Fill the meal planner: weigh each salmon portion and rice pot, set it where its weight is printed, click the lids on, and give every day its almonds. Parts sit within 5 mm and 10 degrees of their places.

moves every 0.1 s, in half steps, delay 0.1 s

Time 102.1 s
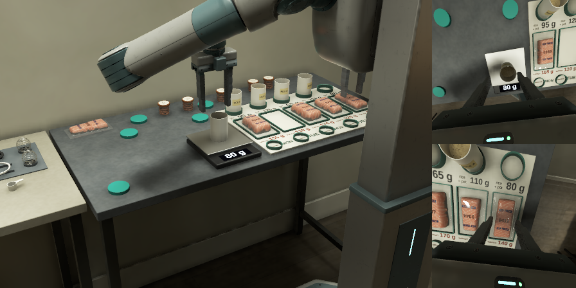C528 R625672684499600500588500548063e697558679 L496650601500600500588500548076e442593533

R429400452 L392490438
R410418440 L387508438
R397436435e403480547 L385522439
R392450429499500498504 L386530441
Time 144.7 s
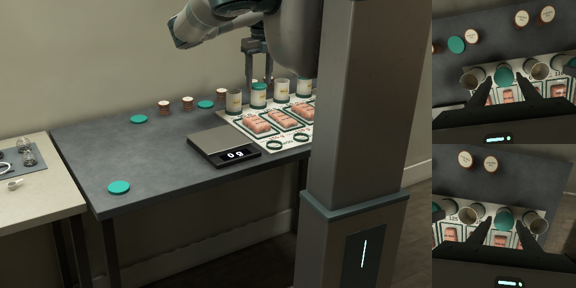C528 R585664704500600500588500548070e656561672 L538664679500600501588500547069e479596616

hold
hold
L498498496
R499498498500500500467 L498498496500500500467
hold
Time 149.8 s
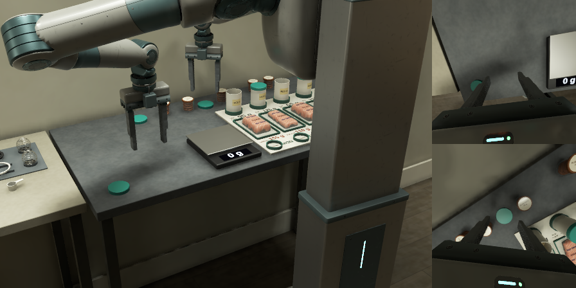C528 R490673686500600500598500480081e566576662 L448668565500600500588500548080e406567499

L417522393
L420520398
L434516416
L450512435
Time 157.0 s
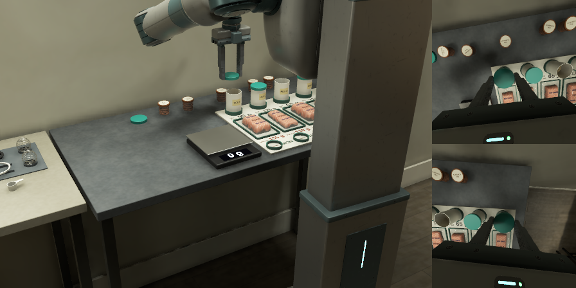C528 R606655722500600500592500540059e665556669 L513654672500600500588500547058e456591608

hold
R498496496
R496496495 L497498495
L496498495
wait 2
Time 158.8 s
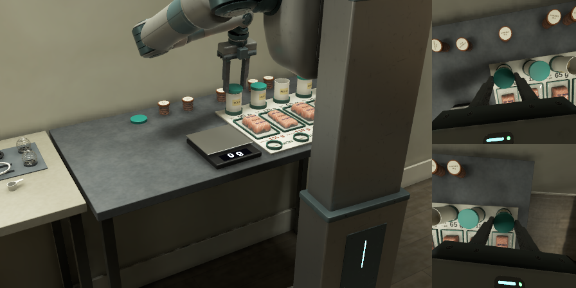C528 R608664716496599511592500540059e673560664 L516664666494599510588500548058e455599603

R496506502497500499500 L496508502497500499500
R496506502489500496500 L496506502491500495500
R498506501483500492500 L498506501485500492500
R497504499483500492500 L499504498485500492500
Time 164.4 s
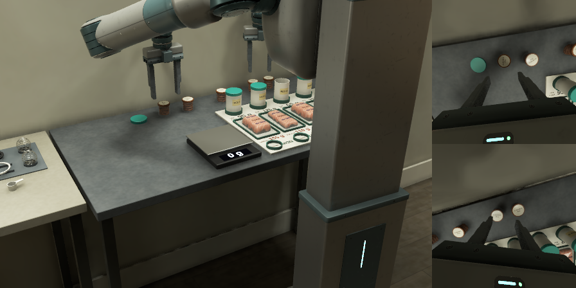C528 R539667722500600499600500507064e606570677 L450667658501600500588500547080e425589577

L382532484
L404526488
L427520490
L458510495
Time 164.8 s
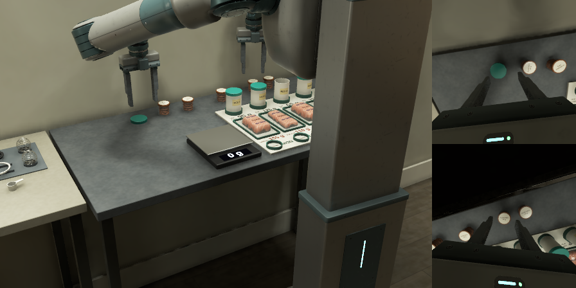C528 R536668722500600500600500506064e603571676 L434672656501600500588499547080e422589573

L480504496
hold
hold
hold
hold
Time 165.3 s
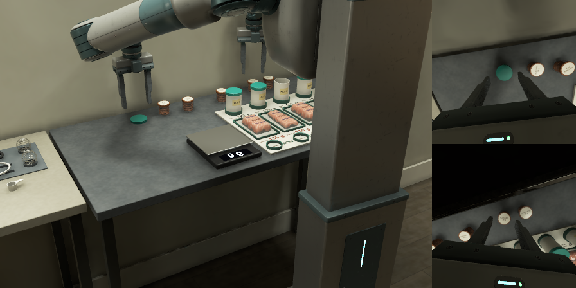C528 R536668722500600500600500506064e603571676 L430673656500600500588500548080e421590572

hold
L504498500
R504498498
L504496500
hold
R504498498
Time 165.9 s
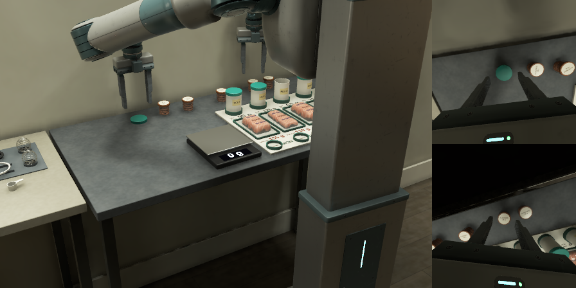C528 R537668722500600500600500506064e603571676 L431673656500600500588500548080e422590572

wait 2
R503512496 L503514496
R503528496 L503534496
R502554495 L503560496
R502570495 L503574496
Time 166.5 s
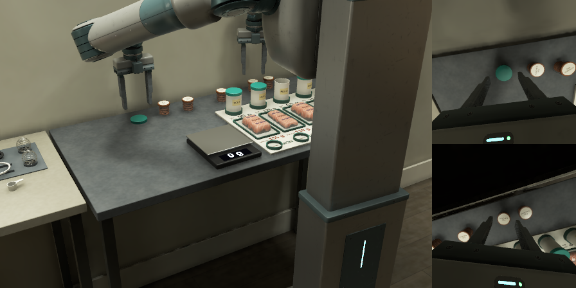C528 R537670722500600500600500506064e603572676 L431675656500600500588500548080e422591572

R502572495 L503568496
R501556497 L501552497e518520514
R501534497 L501528497
hold
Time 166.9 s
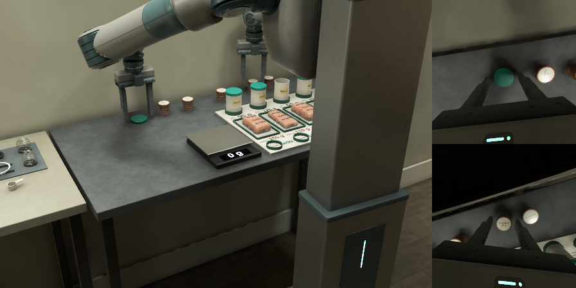C528 R537681722500600500600500506064e599579673 L431686656500600500588500548080e425596573

hold
R504498498
hold
R504498498500500500470 L502498499500500500468
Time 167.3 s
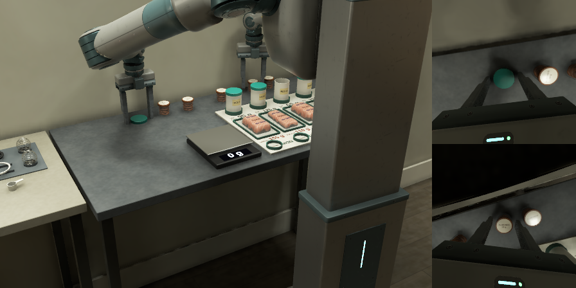C528 R537683722500600500600500506064e598581673 L431688655500600500588500548080e425596573

hold
hold
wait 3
R503488496
R503470496
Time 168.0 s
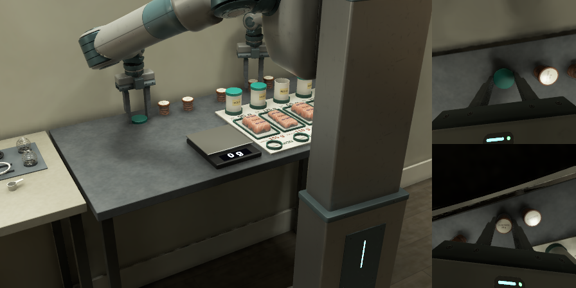C528 R537683722500600500600500506043e598580673 L431688656500600500588500548059e425596573

R506440495 L503486496
R511408490e530438521 L503468496
R528390480 L504442498
R551386463500498500500 L506420499
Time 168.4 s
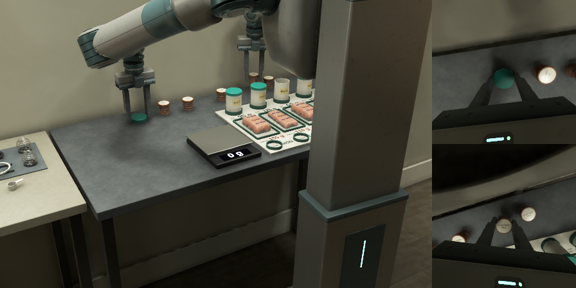C528 R538671721500600501600500506043e605571676 L431684656500600500588500547059e424594573

R574402446497494499500 L527412505
R592418433497492499500 L559414517
R604438425497490499500 L592426528
R610456420497488499500 L615438534
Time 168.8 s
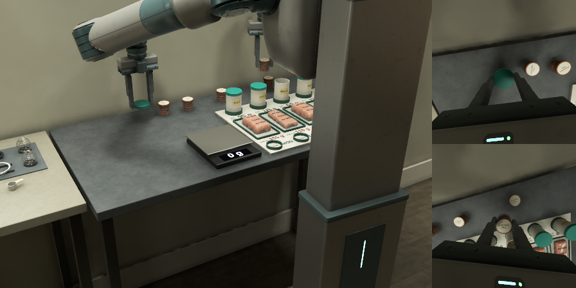C528 R551657712500600501600500510043e625560679 L438670658500600500588500548059e423589574

R613470416497486499500 L630450538
R617480415497484499500 L637460538e549498572
R616486413497484499500 L638466540
R616494413497482499500 L638470540
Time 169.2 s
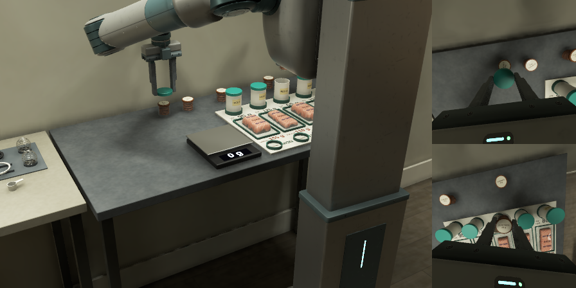C528 R569653699500600501598500518043e647556676 L459663665500600500588500548059e430589585

R616500413497482499500e614488460 L640474541
R616504413497482499500 L640478541
R614508414499482498500 L640480541e585502577
R612512413499482498500 L640482541e591498577
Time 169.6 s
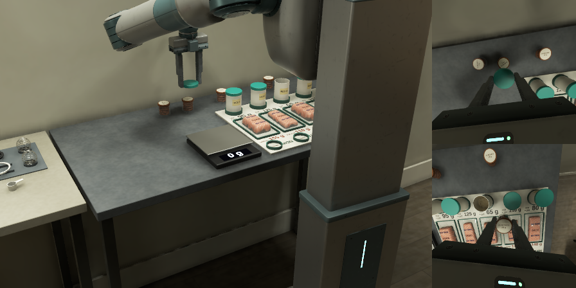C528 R586653687500600500596500527043e661554671 L479660671500600500588500548059e438590594

R612516415500482500500 L639482539e596496574
R611520415498484501500 L638484540e602498572
R611524415498484501500 L638484541e607496569
R608528414499484498500 L638486541e615494566
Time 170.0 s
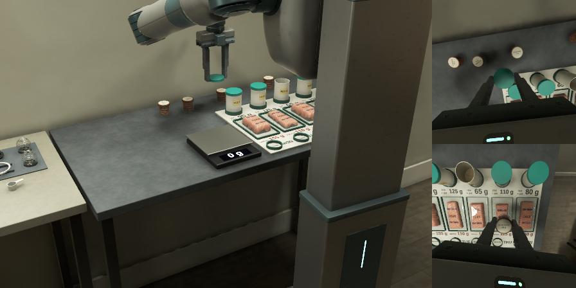C528 R607657672499600500593501537043e684555657 L505657680500600499588500548059e457589609

R607532417499486498500 L638488541e619490561
R607536417499486498500 L638490540
R603542419499488498500 L638490540
R599550423500490500500 L639490539
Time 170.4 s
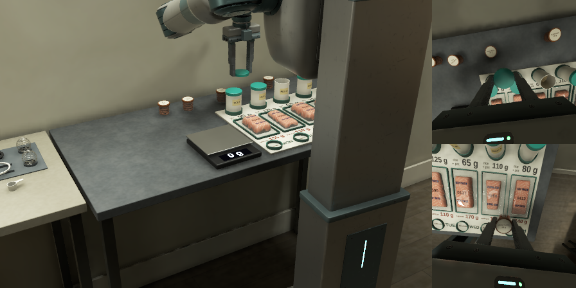C528 R625663659500600500589500545043e699556643 L528656687500600499588500548059e477588619

R583554432 L639488539
R561552452500496500500 L638490540
R535540471 L623492536
R516522486 L597494528
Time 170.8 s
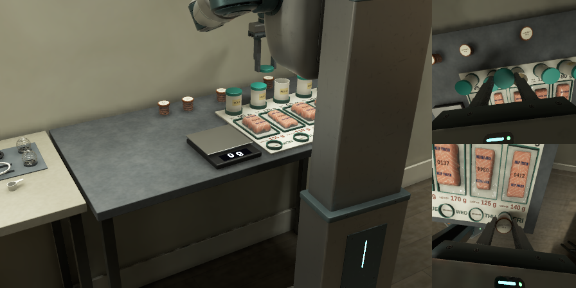C528 R637672651500600500588500548043e706558634 L551655694500600499588500548059e501584625

L563496517
L532496507
hold
hold
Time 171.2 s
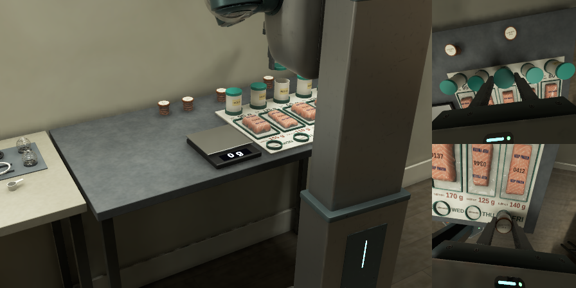C528 R638673650500600500588500548043e706558634 L559654697500600500588500548059e510582626

hold
hold
hold
hold
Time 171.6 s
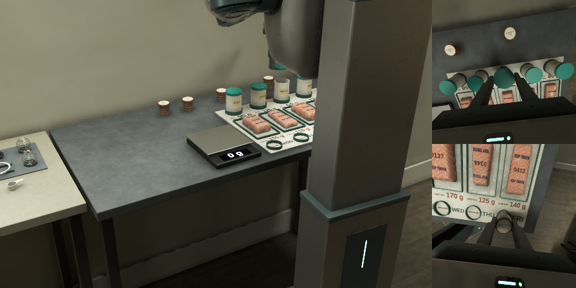C528 R638673650500600500588500548043e706558634 L559654697500600500588500548059e510582626

R496498497
R496498495 L495498494
hold
L496498495
hold
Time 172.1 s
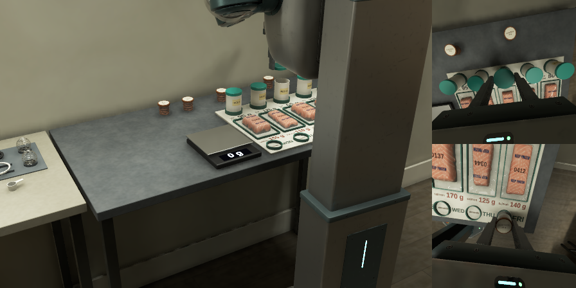C528 R637673650500600500588500548043e706558634 L559655697500600500588500548059e510582626

hold
L502502490503500501500
L505508482506500504500e493506499
L509516472509500505500
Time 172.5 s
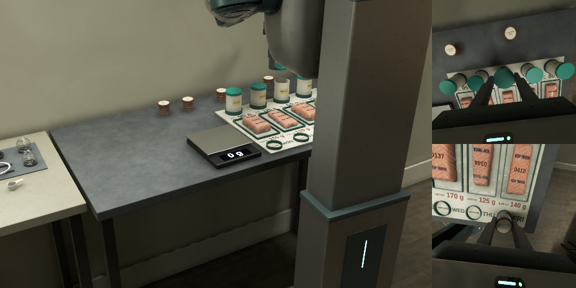C528 R637673650500600500588500548043e706558634 L559655696499600501588500548059e509583626

L511524466509500505500
L511530466508500503500
L510532473508500503500
L507530481509500505500
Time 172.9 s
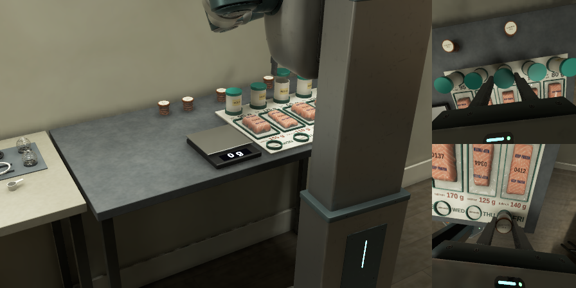C528 R637673650500600500588500548043e706558634 L561660692497600506588500548059e505588625

L504526489509500505500
L500520496
L498516496
L497512499
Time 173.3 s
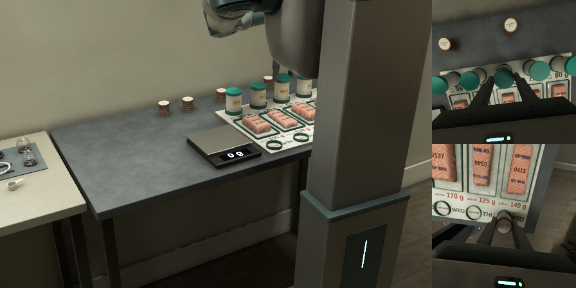C528 R637673650500600500588500548043e706558634 L562664691494599510588500548059e505590623

L496508502497500499500
L496504502491500495500
L497504499485500492500
L499504498485500492500
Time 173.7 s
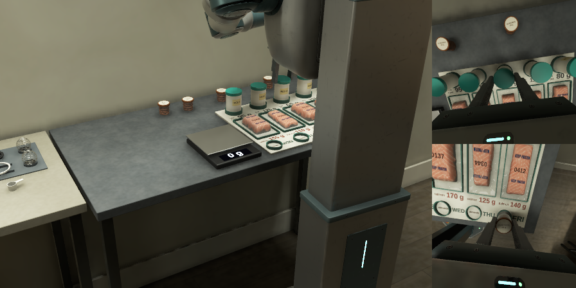C528 R637673650500600500588500548043e706558634 L561666691496600506588500548059e507590624

L500504496488500493500
hold
L499498494496500497510
hold
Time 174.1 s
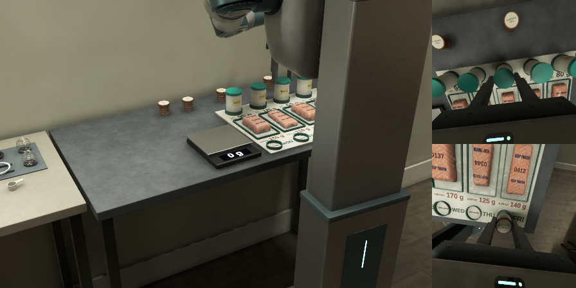C528 R637673650500600500588500548043e706558634 L561666691500600500588500548059e509590624

L498498496
hold
hold
hold
L498496496
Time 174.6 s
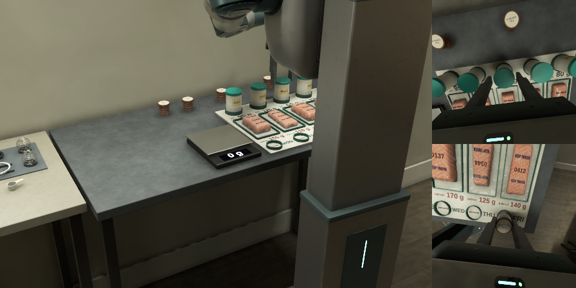C528 R637673650500600500588500548043e706558634 L561666691500600500588500548069e509590624

L498488496
L498482496
L499478498
L498480496
hold
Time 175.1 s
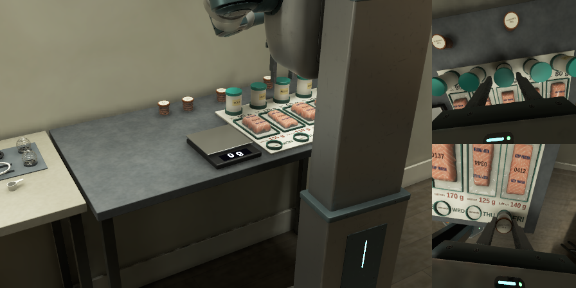C528 R637673650500600500588500548043e706558634 L561664691500600500588500548069e509589624

hold
hold
L499496498500500500467
hold
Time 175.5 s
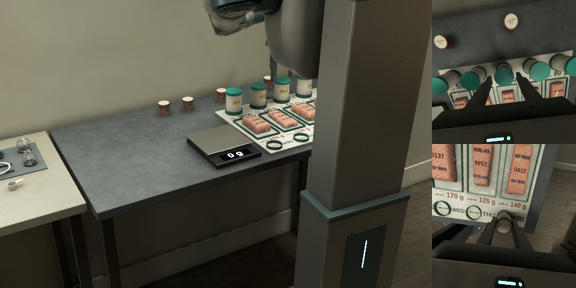C528 R637673650500600500588500548043e706558634 L561663691500600500588500548069e508589624

hold
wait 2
L498498496
L498500496
L498506496
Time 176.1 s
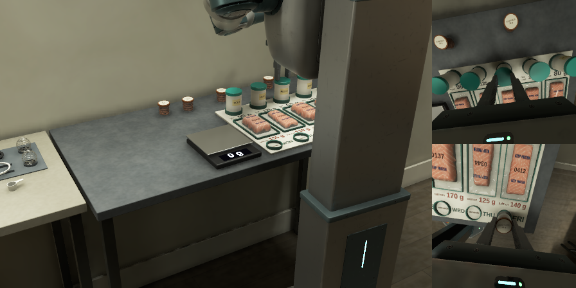C528 R637673650500600500588500548043e706558634 L561663692500600500588500548036e509588624

L498512496
L500518496
L500522496
L498530496
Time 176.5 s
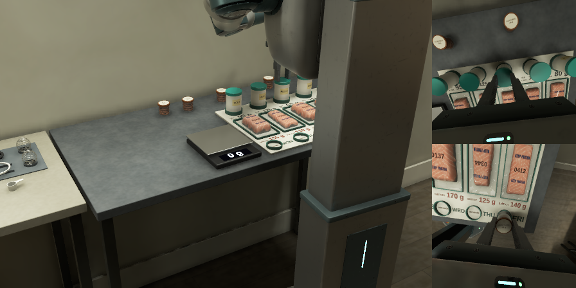C528 R637673650500600500588500548043e706558634 L561664692500600500588500548036e509589624

L498536496
R498500501
hold
L497534495
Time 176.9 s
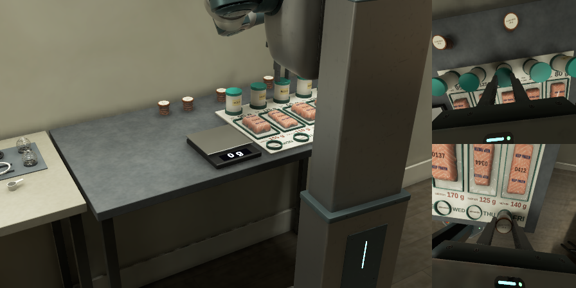C528 R637673650500600500588500548043e705558635 L561665692500600500588500547036e511589624

hold
hold
hold
R501510502 L497516495
R501522502 L497498495
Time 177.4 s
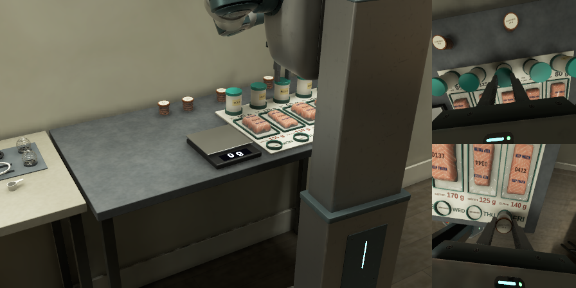C528 R637673650500600500588500548043e705558635 L561665692500600500588500547036e511589624

R503532501 L497472495e485486507
R499532498 L493448494e476474509
R500526496 L473436490
R498520492 L445444486502500499505
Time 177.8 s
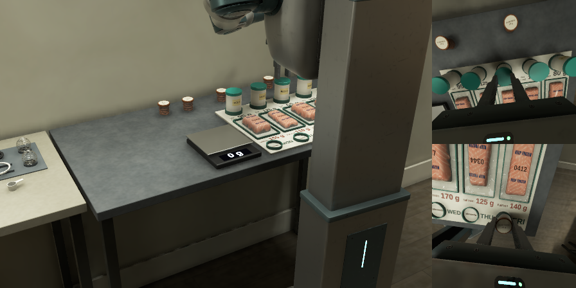C528 R638679651500600499588500548043e704560637 L560659692500600500588500548036e506586625

R497512495 L409468481
R499508498502500499516 L385486481500500500509
L369500479
L366508478497500499509e390510472
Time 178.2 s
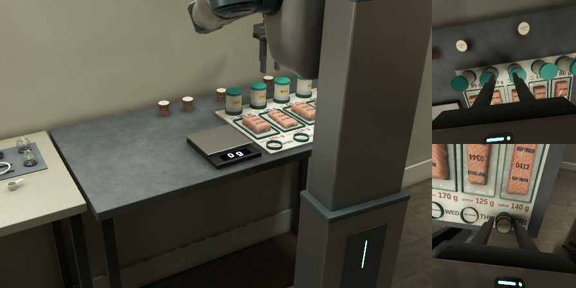C528 R637681650500600500588500548059e703561637 L544655689500600501588500548050e489588623

R499498498500500500500 L366512477e393508468
R500494496 L365516475498500501505e397506464
R498478496 L363518476
R499458498 L364522477500500500500
